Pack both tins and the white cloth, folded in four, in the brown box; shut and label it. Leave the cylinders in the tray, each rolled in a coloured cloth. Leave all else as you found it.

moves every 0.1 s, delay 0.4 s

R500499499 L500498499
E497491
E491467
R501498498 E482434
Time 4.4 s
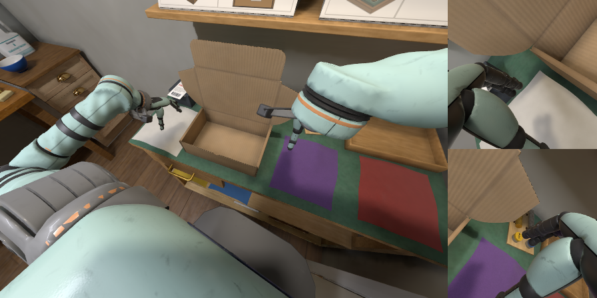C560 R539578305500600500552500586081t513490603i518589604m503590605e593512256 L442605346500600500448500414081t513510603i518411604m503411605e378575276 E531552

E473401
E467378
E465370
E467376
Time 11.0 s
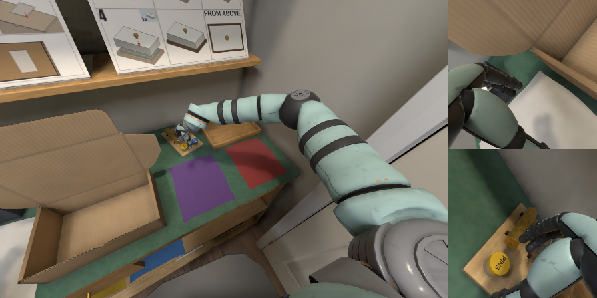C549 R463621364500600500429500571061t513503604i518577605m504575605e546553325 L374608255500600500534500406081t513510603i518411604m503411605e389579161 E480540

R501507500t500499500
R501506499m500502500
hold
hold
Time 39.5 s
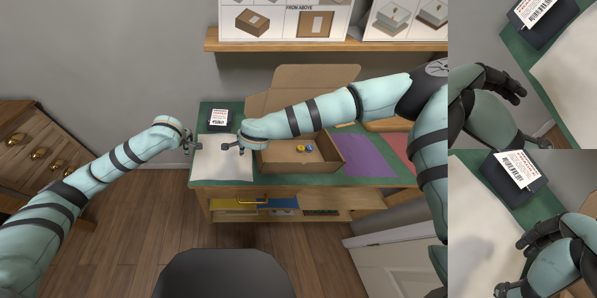C553 R519616342500600500498500600044t513512605i518568606m503568605e583536301 L470617342499600500501500400053t513493604i518426606m504428605e409593283 E500543

R500508499 L499510498t500499500i500501500m500501500
R500501499 Lt500503500
Li500498500
Lm500499500
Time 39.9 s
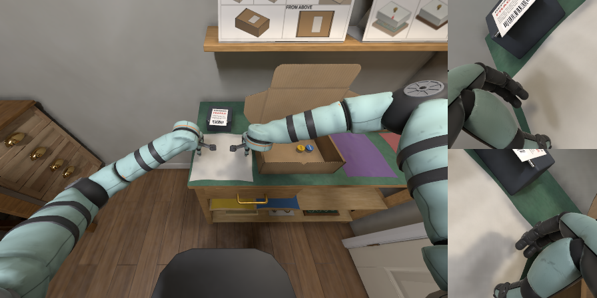C553 R523628347500600500498500600045t513510605i518568606m503568605e583544302 L476627347500600500501500400044t513488604i518431605m504432605e414596283 E500543

hold
hold
R499499499 L499498499
L499497498
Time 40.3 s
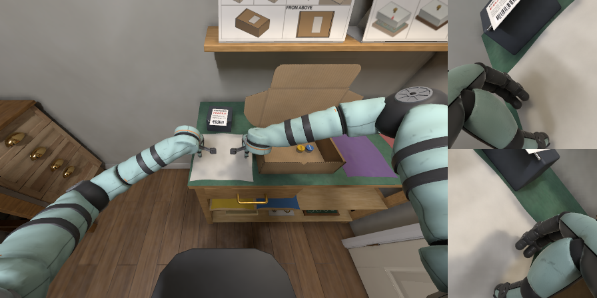C553 R523629347500600500498500600045t513510605i518568606m503568605e583545302 L476629347500600500501500400044t513489604i518432605m504432605e414597283 E500543

R499498499
L500498499
hold
hold
R500502499 L500501499
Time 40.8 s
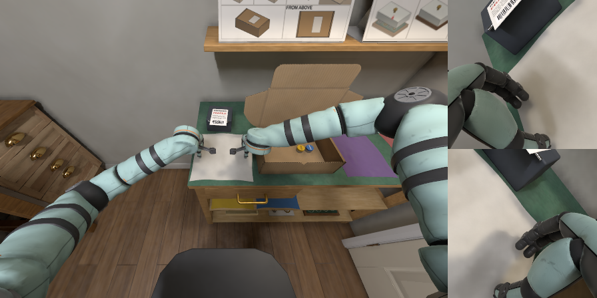C553 R523629347500600500498500600045t513510605i518568606m503568605e583545302 L475629346500600500501500400045t513489604i518432605m504432605e413597282 E500543

R500505499 L500505499
R500506499 L500506499
R500505499 L500505499
R500502498
hold
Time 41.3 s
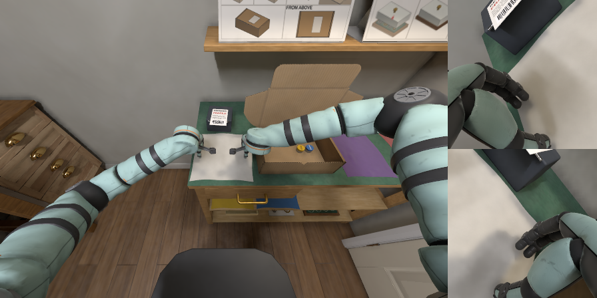C553 R523630347500600500498500600045t513510605i518568606m503568605e583546302 L475630347500600500501500400045t513489604i518432605m504432605e413597282 E500543

hold
L501499499
hold
R500500499 L500499499
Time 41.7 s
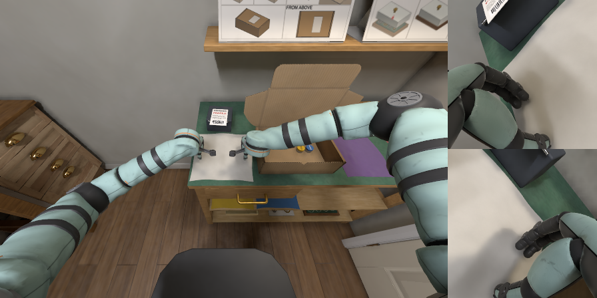C553 R523632347500600500498500600045t513510605i518568606m503568605e582547302 L475632347500600500501500400045t513489604i518432605m504432605e413598282 E500543

L500500499
R500500499
R501500499 L500500498
R501500499
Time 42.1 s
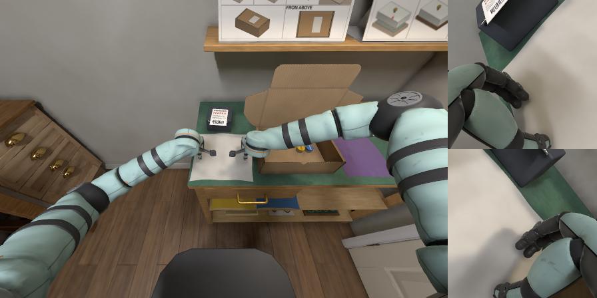C553 R523633347500600500498500600045t513510605i518568606m503568605e582547302 L475632347500600500501500400045t513489604i518432605m504432605e413598282 E500543

L500500499
R500501499
Rt500502500i500498500m500498500 L500500500t500499500
Rt500507500i500496500 L500501500t500495500i500503500m500501500
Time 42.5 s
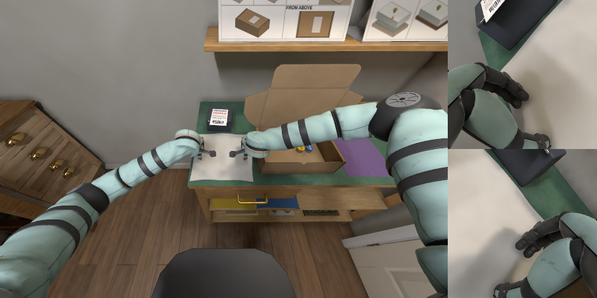C553 R523633347500600501498499600045t513510605i518568606m503568605e582548302 L475633346500600500501500400045t513489604i518432605m504432605e414598282 E500543

Rt501514498i500492499m501495499 Lt500498500i500502500m500501500
Rt501518497i500489498m501493499 L500501499t500494500i500503500
Rt501516497 Lt500489499i500505500m500503500
Rt500508499i500495499m500496500 Lt501486498i500507499m500505499
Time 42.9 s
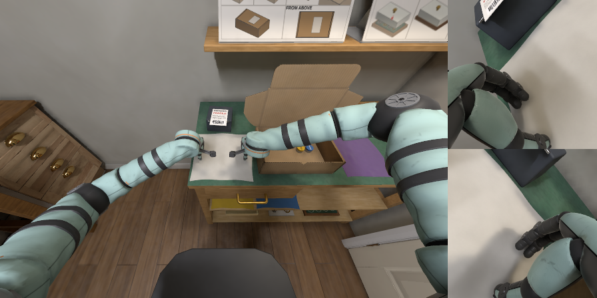C553 R523633347500600501498499600044t513511605i518567606m503568605e582548303 L475633347500600500501500400044t513489604i518432605m504433605e414598282 E500543

Rt500500501m500497500 Lt501487499m500505500
Rt499496502i500500501 Lt501492499i500503500
Ri500501501 Lt500496500m500504500
Rt499495501i500502501m500499501 Lt500501500i500499501m500503500
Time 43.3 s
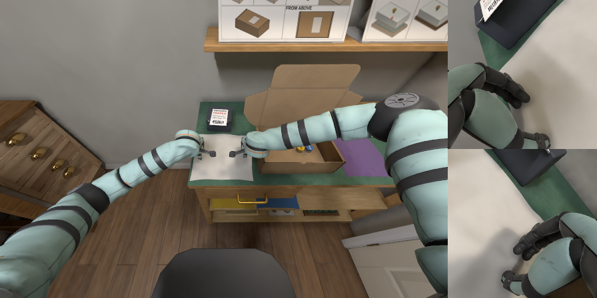C553 R523633347500600501498499600021t514527602i518557604m504562604e582548303 L475633347500600500501500400037t513485604i518438605m503433605e414598282 E500543

Rt499491501i500505501m500502501 Lt499505501i500497501m500502501
Rt499489501i500507501m500503501 Lt499507501i500495501m500501501
R501501499t500490501i500507501 L500502499t499507501
Rt500491500i500507500m500503500 L500502499t500506501i500496500m500501500
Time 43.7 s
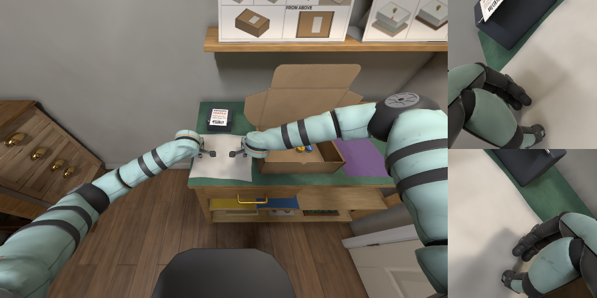C553 R523633347500600501498499600021t513525603i518557605m504561605e582548302 L475633347500600501501501400028t513479604i518441605m503435605e414598282 E500543

Ri500506500m499504500 Lt500507501i500496500
Rt500492500i500506500
Rt500495501i500504501m499501501 Lt500505500i500501500m500503500
Rt500501501i500500501m500500501 Lt500505500i500503500m500503500
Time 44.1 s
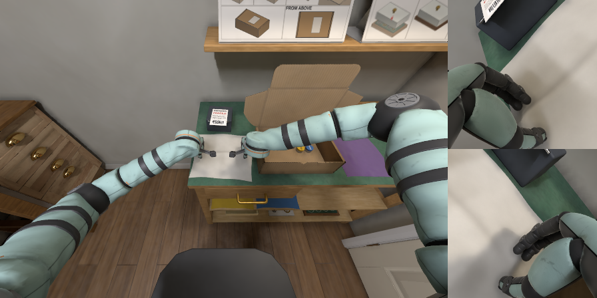C553 R523633347500600501498499600031t513518604i518561605m504562605e582548303 L476633347500600501501501400034t513482604i518437606m503435605e414598282 E500543

Rt500509500i500495500m500498500 Lt500506500m500504500
Rt501515497i500492498m500496499 L500501498t500498500m500501500
R500501499t501515497i500491498m500495499 Lt500492499i500505499m500502499
Rt501512498i500495499m500497500 L500502498t501487498i500507499m500504499
Rt500503500
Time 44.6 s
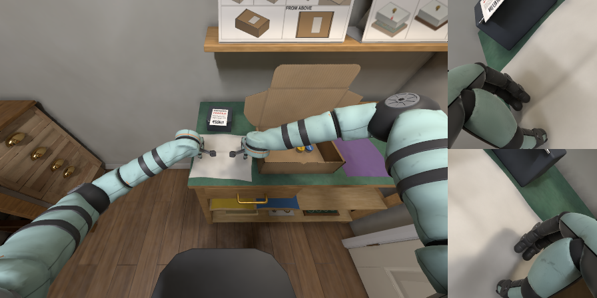C553 R523633347500600501498499600035t513515604i518562605m503563605e582548303 L476633347500600501501501400036t513484604i518435606m503436605e414598282 E500543

Rt500497501i500502501
Rt499496501 Lm500502500
Rt499496501i500502501 Lt500498500m500502500
Rt499496501i500503501 Lt500499500m500502500
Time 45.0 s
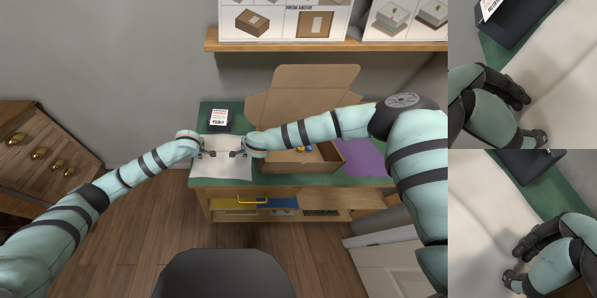C553 R523633347500600500498500600017t514528602i518555604m503560604e582548303 L476633347500600500501500400030t512482604i518441605m503438605e414598282 E500543

Rt500495501 L500502499t500497500i500503500m500503500
Rt500495501 Lt500498500
Rt500495501i500504501m501499501 Lt500499500i500501500
R501501499t500498501i500501501m500498501 Lt500499500i500502500m500503500
Rt500501500i500499500m501500500 Lt500498500i500503500
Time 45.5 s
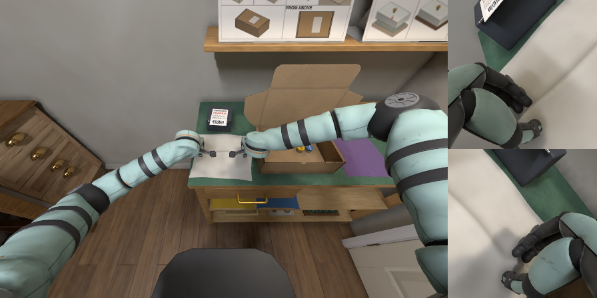C553 R523633347500600501498499600021t513524603i518556605m503560605e582548303 L476633347500600501501501400019t514473603i518443605m503440604e414598282 E500543

R500501499t500508499i500495499m500498500
Rt501514497i500491498m500496499 Lt499499500
Rt501515496i500490498m500495499 Lt499499500i500504499m500503500
R500500499t502517494i500489497m500492498 Lt500495499i500506499m500503500
Rt501512495i500492497m500492498 Lt501493498i500508498m500504499
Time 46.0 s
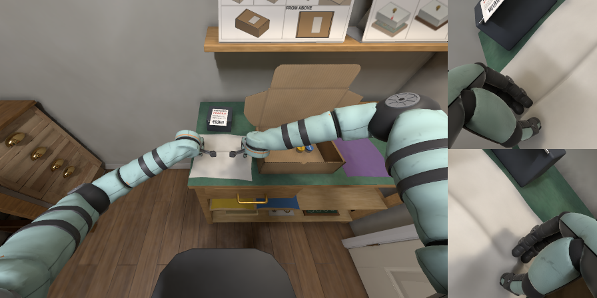C553 R523633347500600501498499600022t513523604i518556605m504559605e582548303 L476633347500600501501501400014t514470603i518444605m503442605e414598282 E500543

R501501498 Lt502486495i500513496m500506498
Rt501509497i499491497m500495499 Lt502485493i499515495m500507497
Lt501485493i499516495m500507498
R500499499t502510496i499490496m500495499 Lt502484491i499516494m500506498
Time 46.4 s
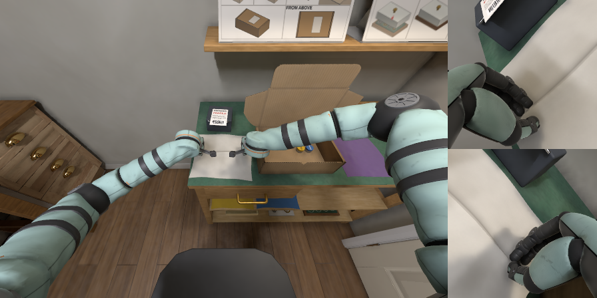C553 R523633347500600501498499600001t514537600i518548604m503553604e582548302 L476633347500600501501501400008t514466602i518445605m503445604e414598282 E500543

Rt503511495i499488495m500496499 L499501498t502482490i500518493m501506498
R500500499t500489505i500503502m500503502 Lt503481489i500519492m501506498
R500500499t501487505m500502502 Lt503481489m501507498
Rt502496502i499500500m500501501 L500502498t502481489
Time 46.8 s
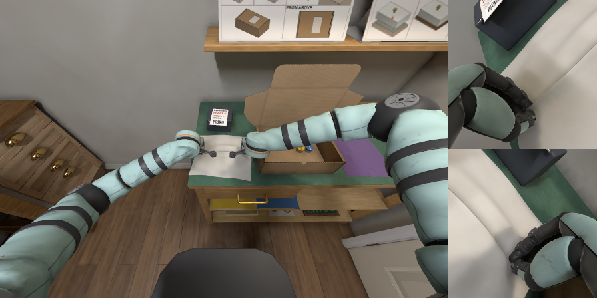C553 R523634347500600501498499600000t512542599i518546603m503549603e582548302 L476634347500600501501501400000t514461600i517449604m503451603e414598282 E500543

Rt502507498i499494498m500497500 L500501499t502482490i492512495m500508497
Rt502516493i499489495m500495498 Li492513495
Rt503523487i499484492m501492497 Lt502481489i492515494m500509497
Rt504523486i499482491m501493496 L498502499t503481489i495517492
